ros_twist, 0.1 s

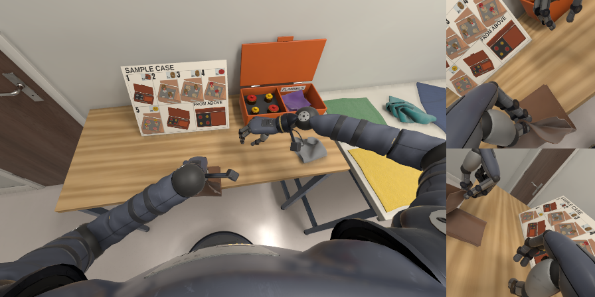R 484 -160 963, 10 29 -95, 32 89 31, 26, tips 15 26 124, 24 67 125, 7 67 125, -10 40 66, -21 39 60. L 359 26 953, -9 1 -100, -99 6 10, 0, tips 15 -39 124, 24 -48 125, 6 -49 126, -10 -43 56, -22 -42 51. Base. Head -8 58. Camera 118 -9 1526, 52 -7 -85, -14 -99 0

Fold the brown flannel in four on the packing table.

right_twist: {linear: {x: 0.000, y: 0.000, z: 0.000}, angular: {x: 0.00, y: 0.00, z: 0.00}}
right_gripper: {position: 0.026}
right_thumb: {thumb_x: 0.000, thumb_y: 0.000, thumb_z: 0.000}
right_index: {index_x: 0.000, index_y: 0.000, index_z: 0.000}
right_middle: {middle_x: 0.000, middle_y: 0.000, middle_z: 0.000}
right_ring: {ring_x: 0.000, ring_y: 0.000, ring_z: 0.000}
right_little: {little_x: 0.000, little_y: 0.000, little_z: 0.000}
left_twist: {linear: {x: 0.061, y: -0.007, z: -0.013}, angular: {x: 0.07, y: 0.63, z: -0.01}}
left_gripper: {position: 0.000}
left_thumb: {thumb_x: 0.000, thumb_y: 0.000, thumb_z: 0.000}
left_index: {index_x: 0.000, index_y: 0.000, index_z: 0.000}
left_middle: {middle_x: 0.000, middle_y: 0.000, middle_z: 0.000}
left_ring: {ring_x: 0.000, ring_y: 0.000, ring_z: 0.000}
left_little: {little_x: 0.000, little_y: 0.000, little_z: 0.000}
cmd_vel: {linear: {x: 0.000, y: 0.000}, angular: {z: 0.00}}
head: {pan: 0.00, tilt: 0.00}
